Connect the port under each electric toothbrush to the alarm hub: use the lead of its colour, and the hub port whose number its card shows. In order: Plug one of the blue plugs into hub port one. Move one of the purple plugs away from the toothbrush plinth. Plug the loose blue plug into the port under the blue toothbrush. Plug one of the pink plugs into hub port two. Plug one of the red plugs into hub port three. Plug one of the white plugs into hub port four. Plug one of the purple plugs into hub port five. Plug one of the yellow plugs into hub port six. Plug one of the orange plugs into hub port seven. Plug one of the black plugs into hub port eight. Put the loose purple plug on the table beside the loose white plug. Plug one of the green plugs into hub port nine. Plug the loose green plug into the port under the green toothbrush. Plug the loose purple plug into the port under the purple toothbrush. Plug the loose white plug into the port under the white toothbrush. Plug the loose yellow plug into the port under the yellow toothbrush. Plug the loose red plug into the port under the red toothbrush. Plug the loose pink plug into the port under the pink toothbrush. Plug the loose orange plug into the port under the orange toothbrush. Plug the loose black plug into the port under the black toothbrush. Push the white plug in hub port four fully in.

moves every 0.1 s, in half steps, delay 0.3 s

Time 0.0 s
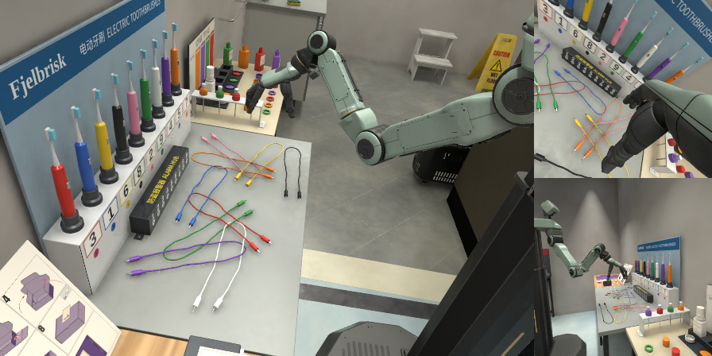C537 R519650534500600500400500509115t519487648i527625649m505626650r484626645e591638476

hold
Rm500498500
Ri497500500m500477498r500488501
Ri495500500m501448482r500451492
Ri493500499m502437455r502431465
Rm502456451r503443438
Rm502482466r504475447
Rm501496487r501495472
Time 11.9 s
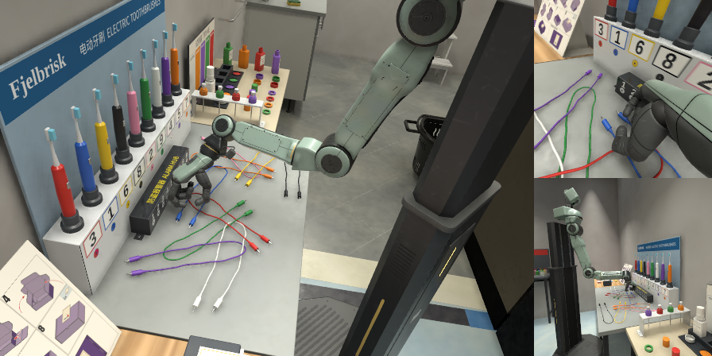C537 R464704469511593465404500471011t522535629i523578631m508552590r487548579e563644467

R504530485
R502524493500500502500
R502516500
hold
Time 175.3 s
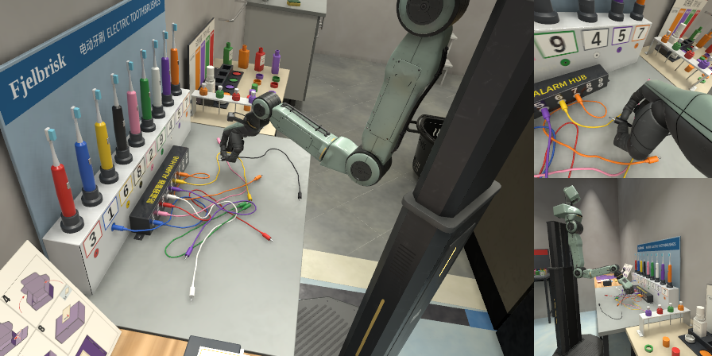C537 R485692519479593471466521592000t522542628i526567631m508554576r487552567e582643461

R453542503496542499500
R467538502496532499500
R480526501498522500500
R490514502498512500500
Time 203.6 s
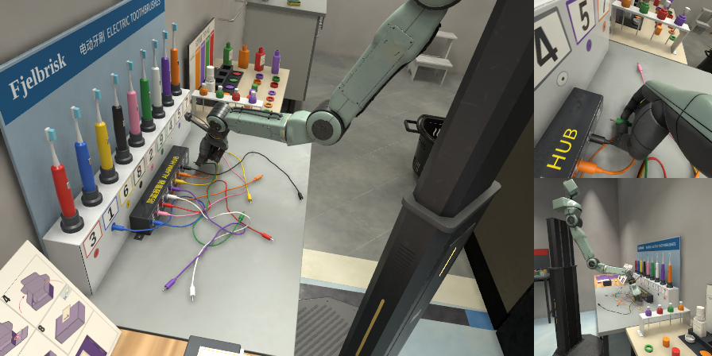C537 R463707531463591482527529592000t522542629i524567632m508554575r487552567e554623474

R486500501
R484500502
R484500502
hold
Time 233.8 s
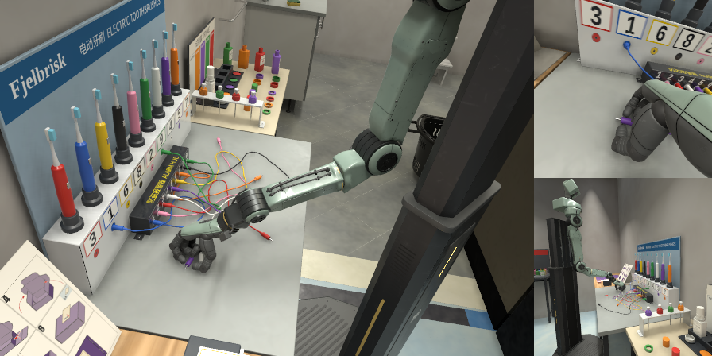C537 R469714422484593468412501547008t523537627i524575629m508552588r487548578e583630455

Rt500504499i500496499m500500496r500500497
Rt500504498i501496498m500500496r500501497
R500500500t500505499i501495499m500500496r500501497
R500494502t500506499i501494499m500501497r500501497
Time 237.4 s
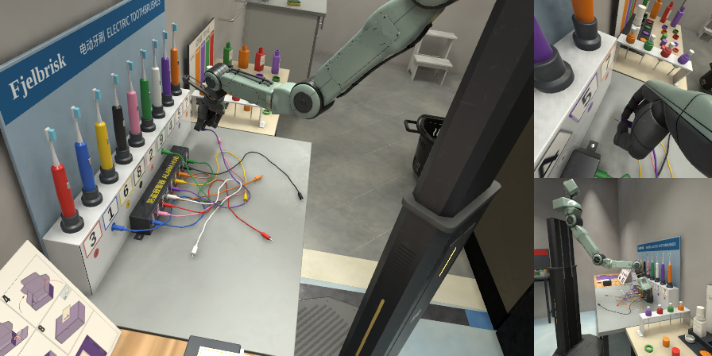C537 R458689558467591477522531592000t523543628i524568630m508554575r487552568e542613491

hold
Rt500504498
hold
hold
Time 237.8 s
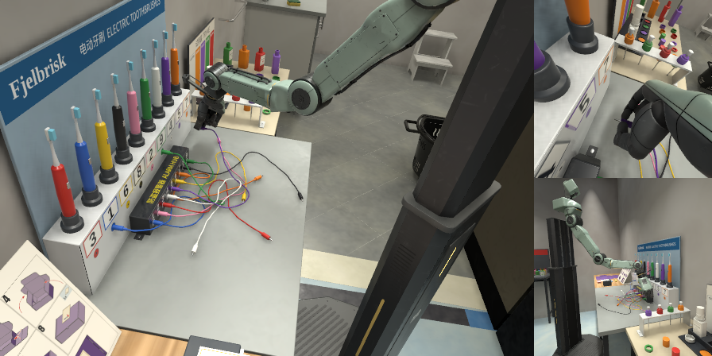C537 R458689560467592478524531592000t523543628i524569630m508554575r487552568e541612492

R482502500
R463502501500502502500
R453500501t500505498i501495497
R457502500t500504498
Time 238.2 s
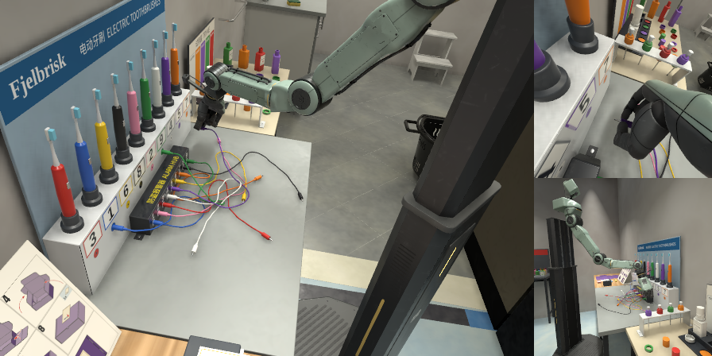C537 R458689560467592478524531592000t523543628i525569630m508554575r487552568e541612492

R468500504t500505498
R480500503t500506498i501494497
R484498502t500505498i501495497
R484498502t500504498
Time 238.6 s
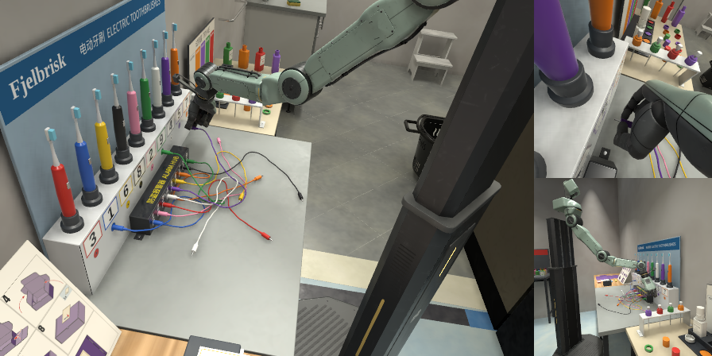C537 R449690560466591478524531592000t523543628i525569630m508554575r487552568e533605495

R486500501
R488500503500502502500
R492500502502504510500
R496498501504506516500t500505498
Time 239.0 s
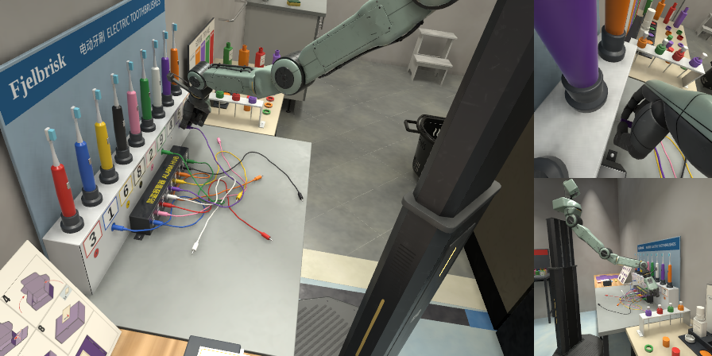C537 R445690560466591478524531592000t523543629i525569630m508554575r487552568e528600497

R498498499503504512500t501506498i501494497
Rt501505498i500495497
Ri501494497
Rt501507497i501493496
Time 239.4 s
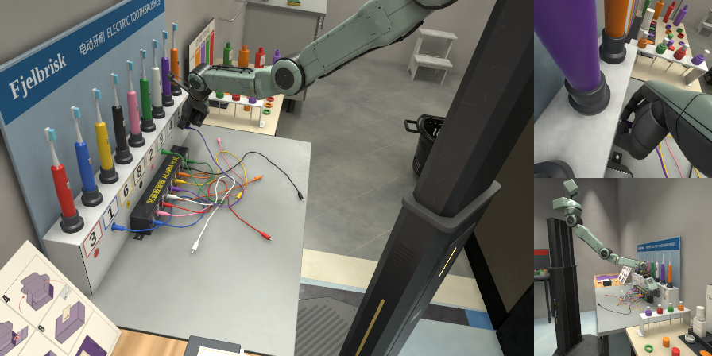C537 R443690561460589481525531592000t522543628i525569630m508554575r487552568e530602496

Rt502508497i502492496
R498500500t502510495i502489494m500500501
R497500503500494498500t503516492i503484491
R493500504499488496500i503484490
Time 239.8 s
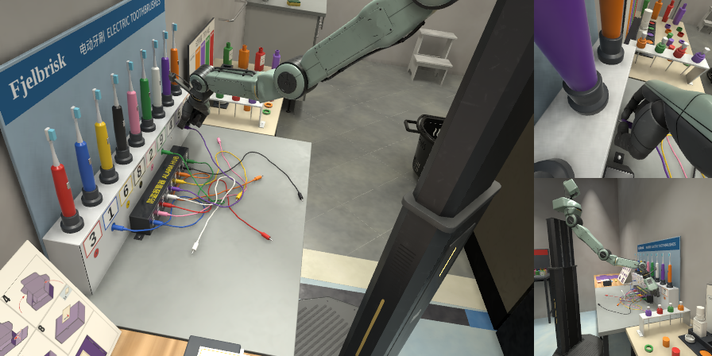C537 R443690561458589481525531592000t522543628i524569630m508554575r487552568e531603496

R488498503500490498500t503517492i503483490
R488498501500494498500t503517491i502483489m500500499
R492498500
hold
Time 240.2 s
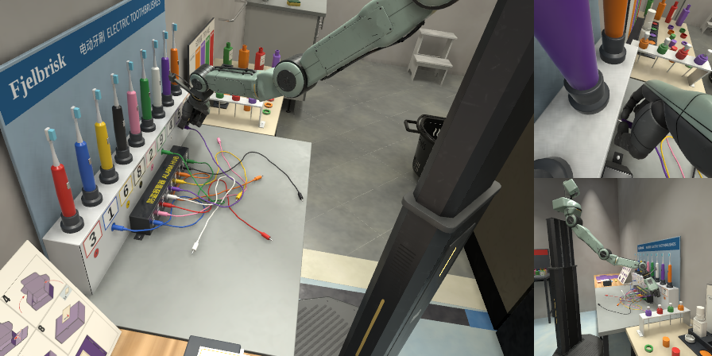C537 R443690561460589479521531593000t522544628i526569630m508554576r487552568e530602497

hold
hold
Rt503513494i503487493
R496500501t501504498i501495498
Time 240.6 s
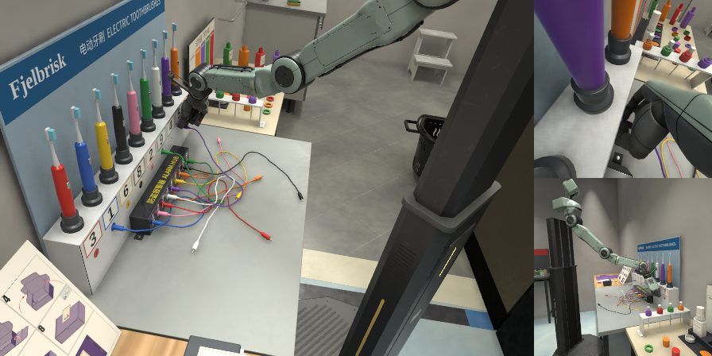C537 R442690561461589478519531593000t522544628i524569630m508554575r487552568e528600498

Rt500499500i499500500
Ri499501500
R498500499t500499500
Rt500499500i500501500
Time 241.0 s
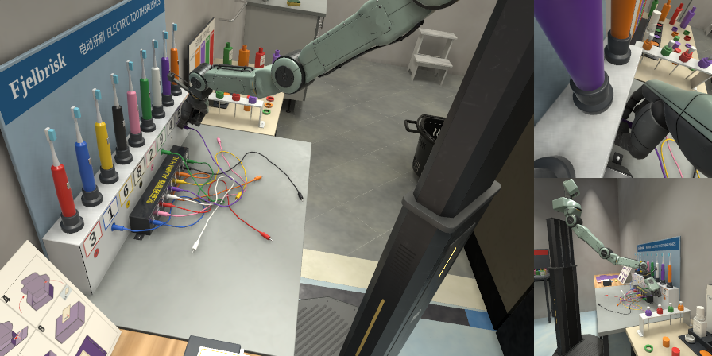C537 R442690561461589478519531593000t521544628i525569631m508554575r487552568e528601498

Rt500496500i499503500
Rt501493500i499508499m500499504r500499503
Rt501495500i499508499m500498508r500499506
Ri500504500m500498509r500499506
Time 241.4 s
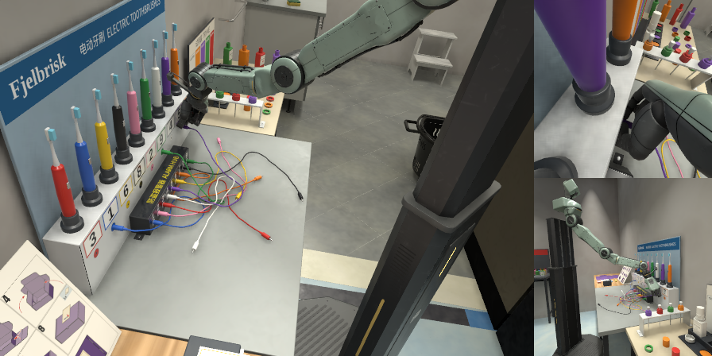C537 R442690561461589478519531593001t521542628i524570631m508554575r487552568e528600498

Rt501498501i500500501m500500507r500499506
Rm500501506r500498505
Rr500498505
hold
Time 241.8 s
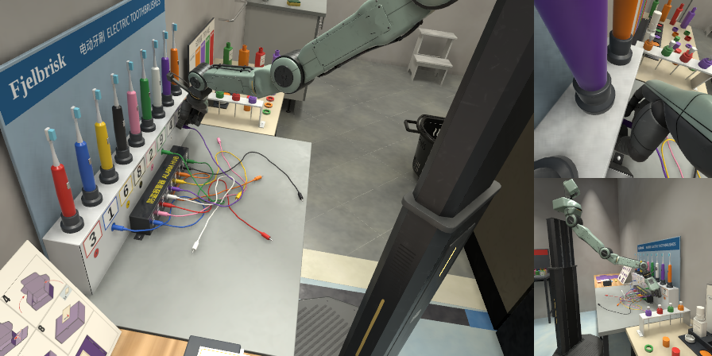C537 R442690561461589478519531593009t522537628i524578630m508552584r487550574e528600498

hold
hold
R504500499m500500501
R508502500500500502500
R513504501501502506500
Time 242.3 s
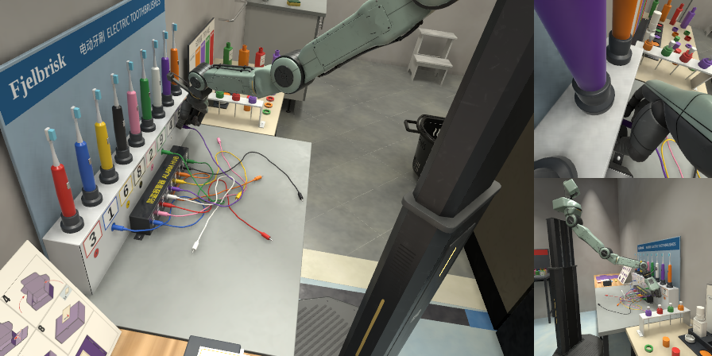C537 R442690561461589478519531593010t522536629i524577631m508553589r487548579e528600498

R517502502502502508500
R516502500t500501500
R511500502501500504500
R504500501
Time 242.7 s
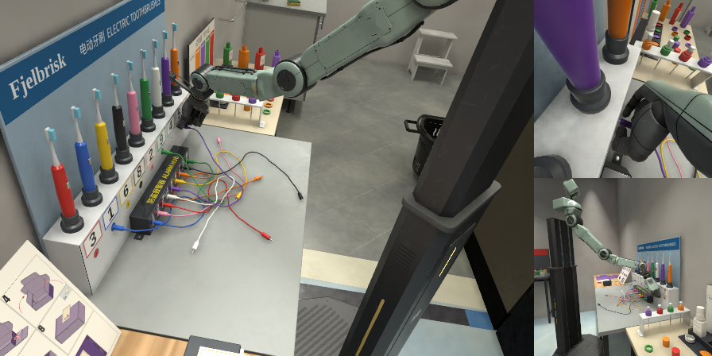C537 R443690561459589479519531593010t522535629i524577631m508553590r487548580e531603497

hold
hold
Rt500501500i500498500
Rt500504500i501495500
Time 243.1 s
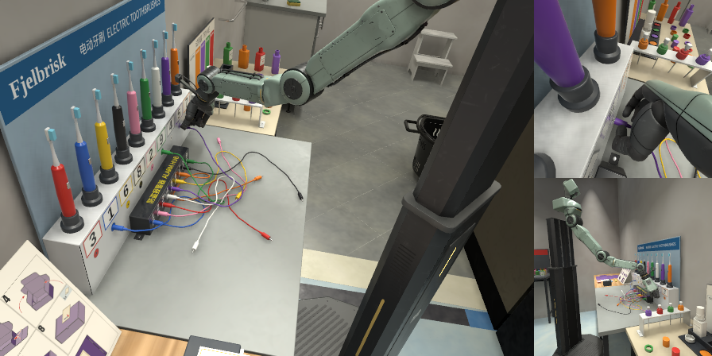C537 R446690561456588479518531593010t523536629i524577631m508553590r487548580e535607495

Ri501495500
Ri501495500
Rt500497500i500495500
Ri500495500
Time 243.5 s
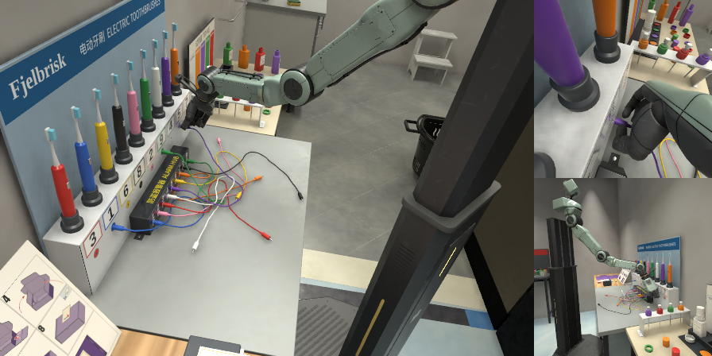C537 R446690561456588479518531593006t523538629i524574631m508553590r487548580e535607495

Ri500495500
Ri501495500
Rt500502499i500499499
Rt500506498i500497497m500500498r500500498
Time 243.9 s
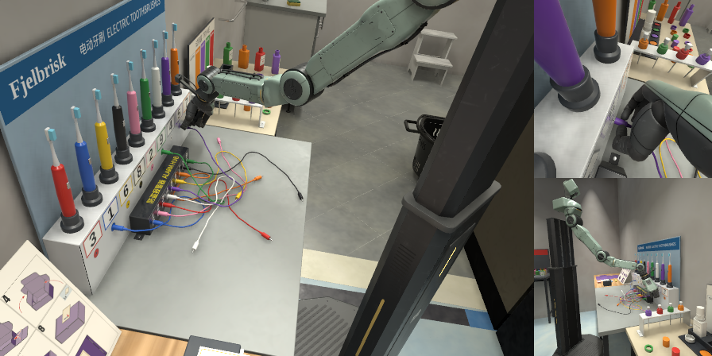C537 R446690561456588479518531593005t522537629i525568631m508553590r487548580e535607495

Rt500509496i501494495m500499496r500500496
Rt500507497i501495497
Rt500507498i501493497m500500496r500500496
Rt501507498m500500496r500500497
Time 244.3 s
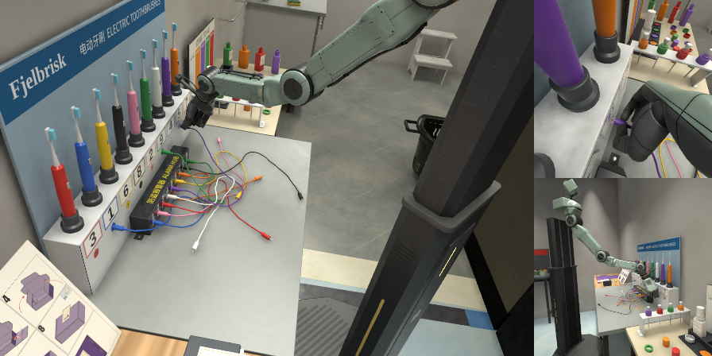C537 R446690561456588479518531593001t522539628i525565630m508553589r487548578e535607495

Rm500500496r500500497
Rt501507497i502492496m500500496r500501497
R500500500
Rm500500496r500501497
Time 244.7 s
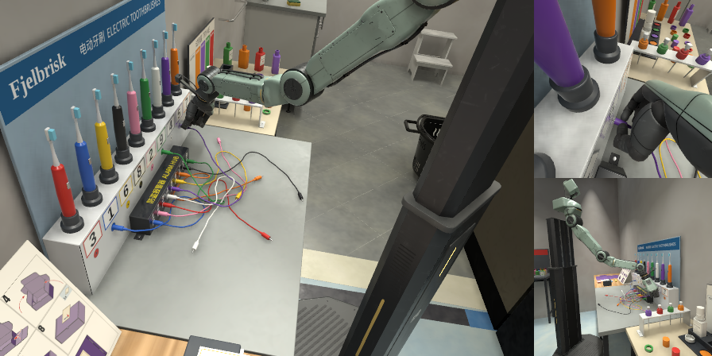C537 R446690561456588479518531593000t522540628i525565631m508552583r487548573e535607495

hold
Rt501509496i501490494m500501497r500501498
R494498501499502496500t501516492i502485490m500501499r500502499
R490498502498504492500t502520490i503481487
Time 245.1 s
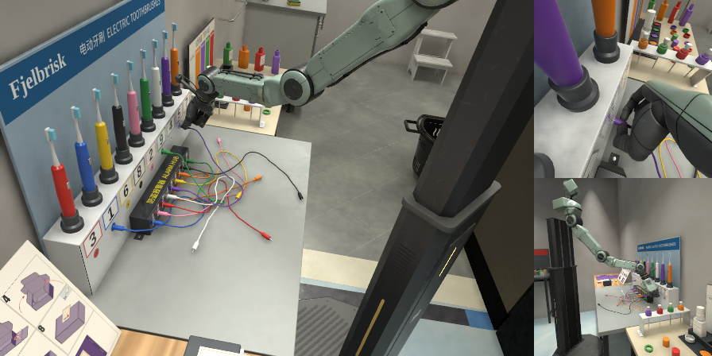C537 R446690561456588479518531593000t523540628i526565631m508552578r487550570e535607495

R486496503499506494500t503521489i504480486
R482496502499506496500t504524487i504478484m500501499r499500499
R480496503500504498500t505526485i505475481
R481496505t506526485
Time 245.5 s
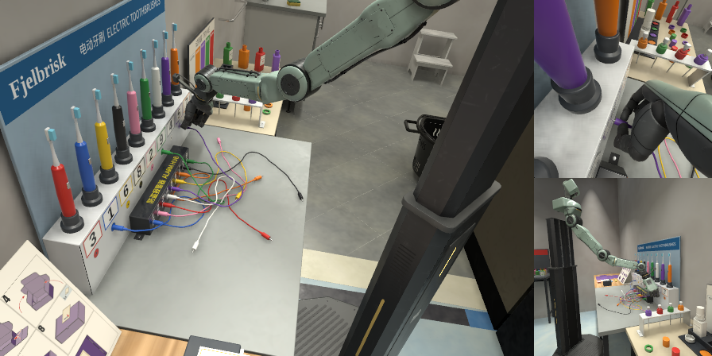C537 R445690562459589479522531592000t521540628i525565631m508553577r487551568e532604496

R484498504i506475480
hold
hold
R484498504
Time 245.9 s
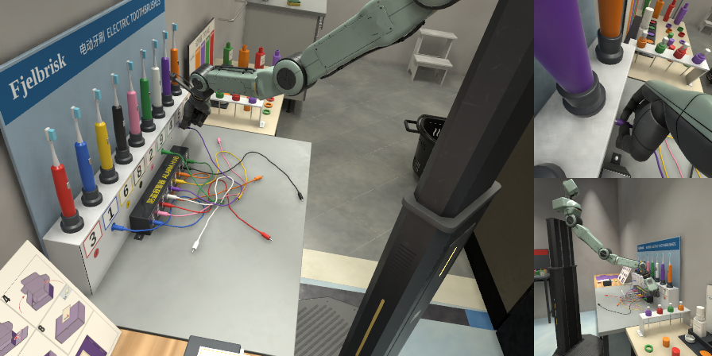C537 R444690562460589480524532592000t519541628i525565631m508554576r486551568e529602497

R483496504500496500500
R479494507502490500500
R479494507502488500500
hold
hold
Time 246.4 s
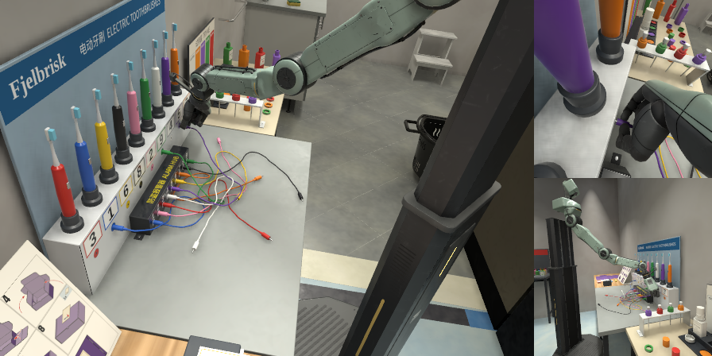C537 R444690562460589479523532592000t519541628i525565631m508554576r486551568e529601498

hold
R486496503t504514493i503486491
R488496503t501500500i500499500
R490496502500496500500t500499500i500501500
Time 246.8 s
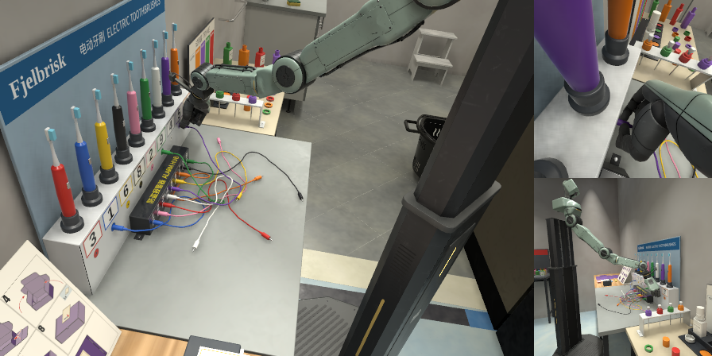C537 R443690562461590478518531593000t519541628i525565631m508554576r486551568e529601498

R494496501500492500500
R502500500500488498500t500499500
R504500499500488500500t500498500i500501500
R504500499500492500500t500494500i499505500m500500501r500500501
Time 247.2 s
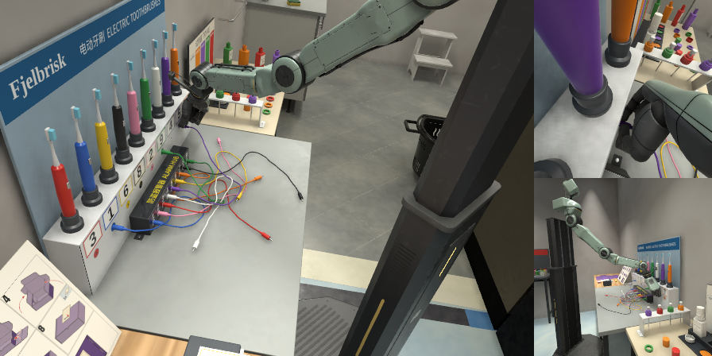C537 R442689562461589477516531594001t519540628i524567632m508554576r486551568e529600498

Rt502492501i499512499m500499506r500498506
Rt503494501i499512499m500498509r500499506
Rt502498500i499506499m500498509r501499507
Rt502501500m500500507r501499506
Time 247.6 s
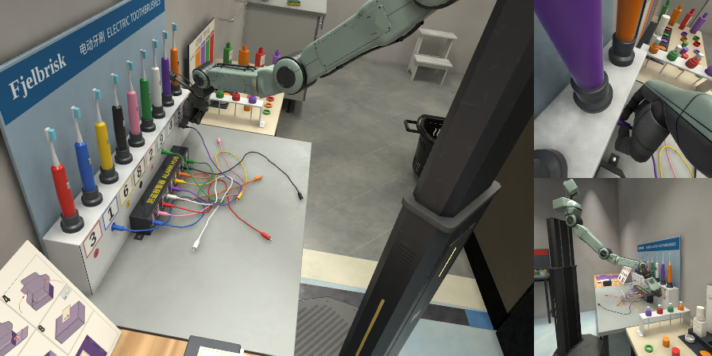C537 R443689562464590474510531595007t519536628i524570631m508554577r486551568e530601499

R504492501t501502500i500499500r500499505
R509484502r500499503
R520472499m499500501
R534464496
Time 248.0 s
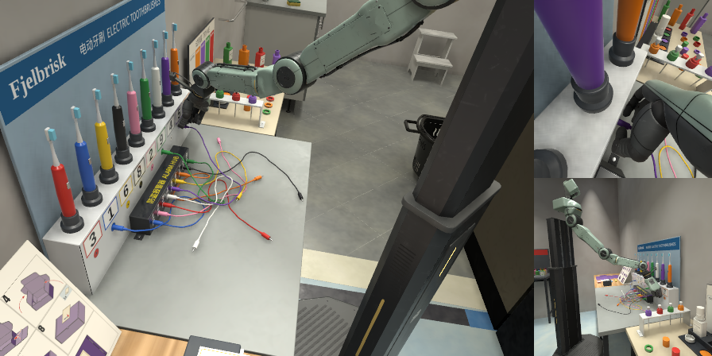C537 R443689562464590474510531595013t522533628i523579630m508552588r487549577e530601499

R541464484500496500500m500500501
R544470471500490500500
R544476459502484500500
R539484431504474501500
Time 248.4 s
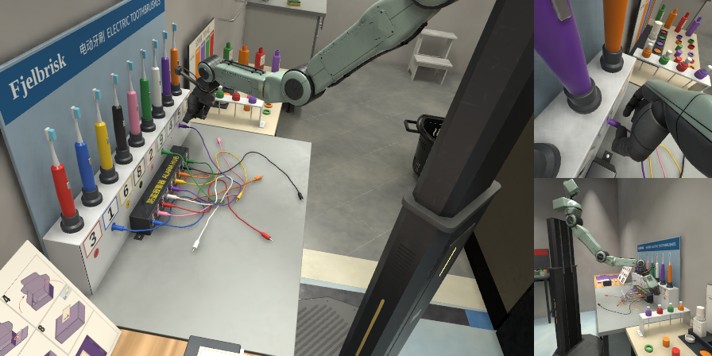C537 R448682561464590475510531595012t522534629i523578630m508552589r487548579e536607495

R532494404506464501500
R526502387508458500500
R518504380509454502500
R518504378509454504500
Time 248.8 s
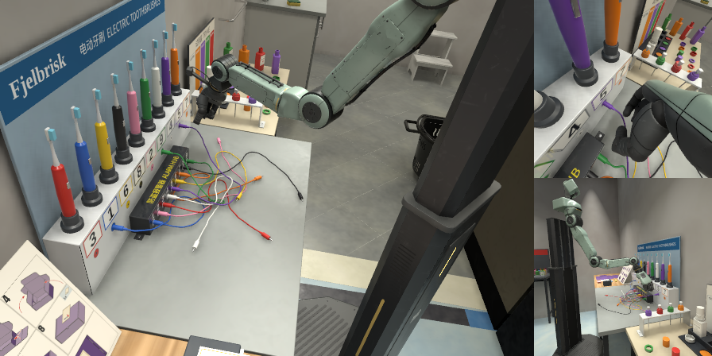C537 R458678549468590472495528596012t522534629i523578631m508553589r487548579e549618486

R518502378507454504500
R518502376505452505500
R518500376507452504500
R519500376506452507500
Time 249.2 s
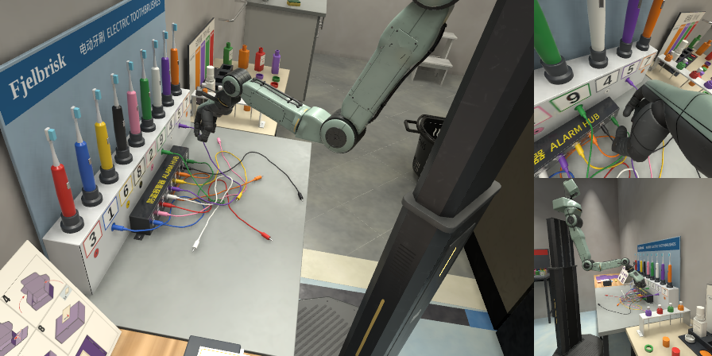C537 R463678519477592470458519589012t522534629i523578631m508553589r487548579e567627468

R519502376504452507500
R518506380504454507500
R518510387504456509500
R516522397502460508500
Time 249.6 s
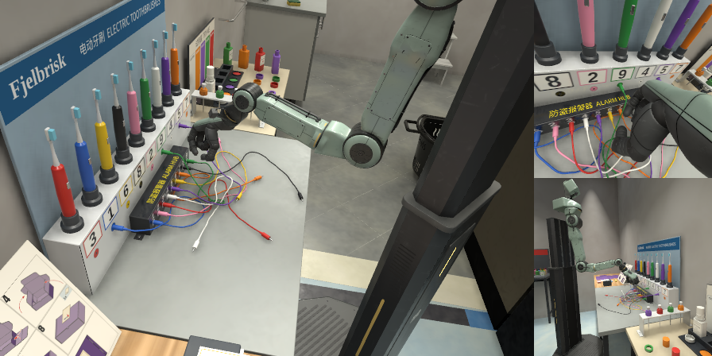C537 R467678495484593468432513572012t522534629i523578631m508553589r487548579e577629461

R514532406501464506500
R513544417501468506500
R509550428499472506500
R509550436499476506500
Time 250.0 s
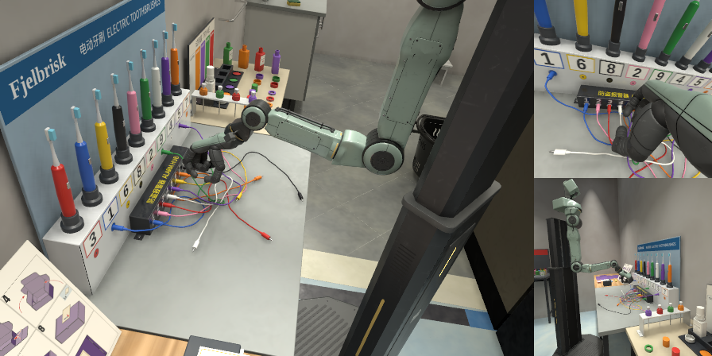C537 R472682469490594468411505545012t522534629i523578631m508553589r487548579e590630456

R510542446499480506500
R507530461499486504500
R504520474499490502500
R502510489
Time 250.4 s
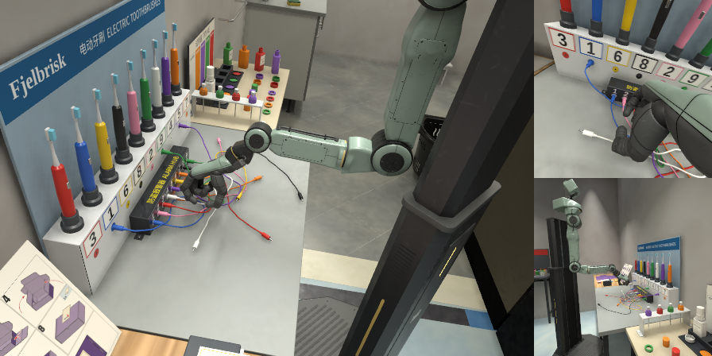C537 R473691456491594467404502530012t522534629i523578631m508553589r487548579e593630456

hold
R500500500
hold
hold
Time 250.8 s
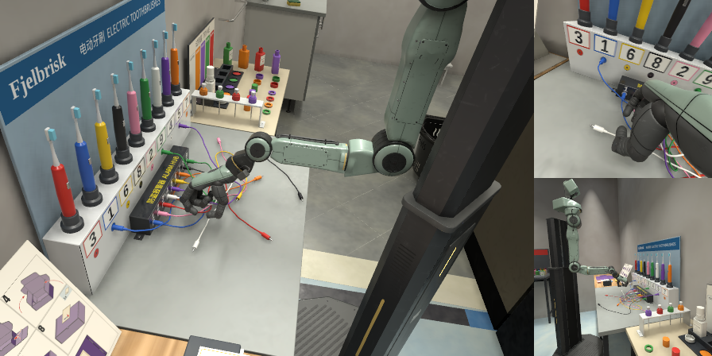C537 R474695452492594466403500524012t522534629i523578631m508553589r487548579e593630456

R497504488
R494508475498498500500
R491512461
R489516453498498500500
R491524461498498500500
R494530477498498500500
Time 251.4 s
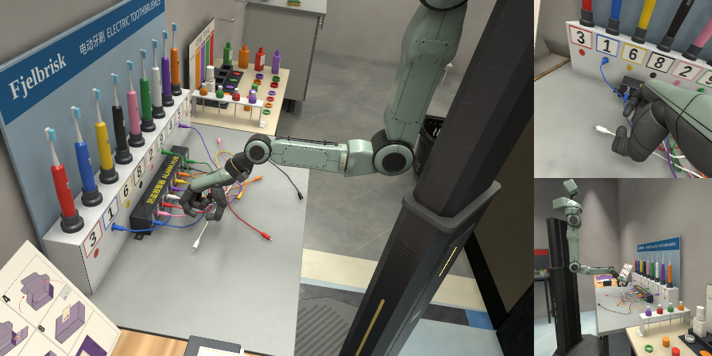C537 R474696449492594466403500523012t522534629i523578631m508553589r487548579e593630456

R497538488
R500544498
R502544500
R500542500
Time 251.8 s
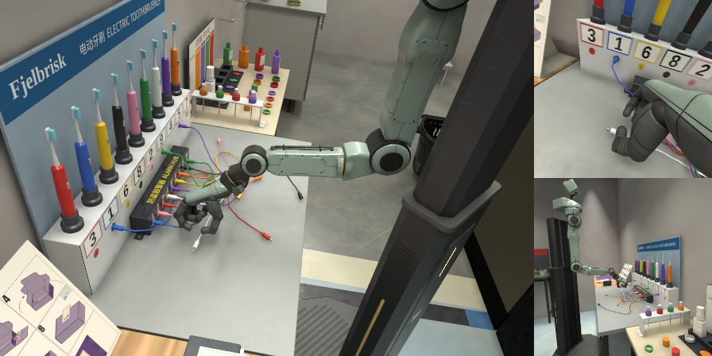C537 R472701441493593465402500522012t522534629i523578631m508553589r487548579e590630456

R500534500
R500522502
R500510502
hold
